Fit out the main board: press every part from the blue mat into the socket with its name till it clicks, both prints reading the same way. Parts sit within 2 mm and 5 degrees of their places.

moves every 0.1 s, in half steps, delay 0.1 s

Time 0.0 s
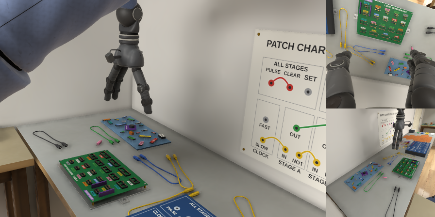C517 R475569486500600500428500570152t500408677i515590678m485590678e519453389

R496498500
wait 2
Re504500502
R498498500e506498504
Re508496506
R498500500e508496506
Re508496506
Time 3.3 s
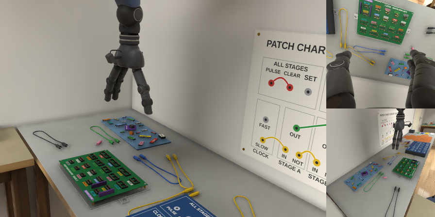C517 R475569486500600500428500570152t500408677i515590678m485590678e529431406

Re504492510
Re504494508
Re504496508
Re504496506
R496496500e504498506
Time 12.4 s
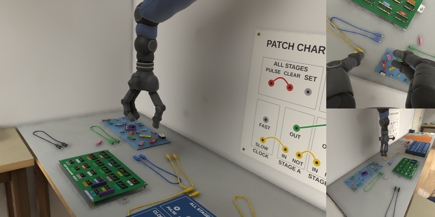C517 R486594514499600499416500555070t500446677i515538667m485538667e547458439

R515532541502492498500t500512488i500490498m500490498
R515532539502492500500t500512484i500487499m500487499
R515532539502492500500t500512488i500489500m500489500
R517532539502492500500t500509493i500495500m500495500e485516528
R515532539502492498500t500507498i500497500m500497500
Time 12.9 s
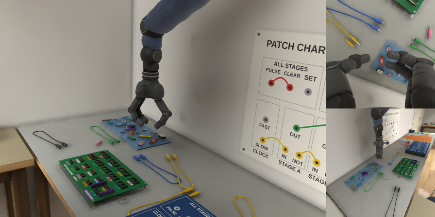C517 R491603525500600500412500548034t500464661i515521660m485521660e543463446

R515532541502492498500t500505500
R513536536502492498500t500505500
R515530535502492500500t500508500i500499500m500499500
R511532526
R505528516502496500500t500506500
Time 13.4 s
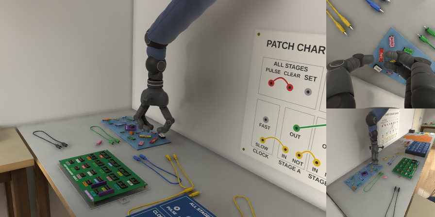C517 R495613536500600500409500541022t500474659i515518660m485518660e538468454

R500516506t500501499i500498499m500498499
R498504500t500504497i500495498m500495498
Rt500501499i500499499m500499499
Rt500501501i500501501m500501501
hold
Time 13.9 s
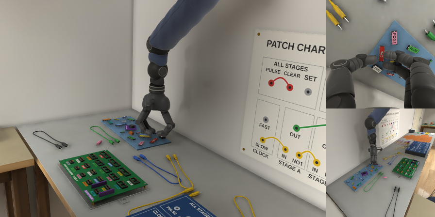C517 R496618538500600501408499539012t500481657i515515659m485515659e536471456

R498496500i500502501m500502501
R498494500
R496492500
hold
hold
hold
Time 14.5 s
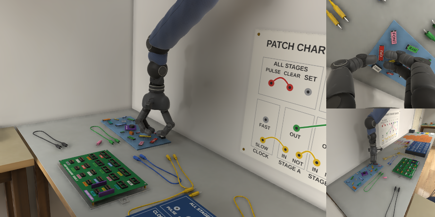C517 R496617538500600501408499539015t500480659i515518660m485518660e536471456

R494516498
R492534498
R492530498
R496514498
R498504498500500498500
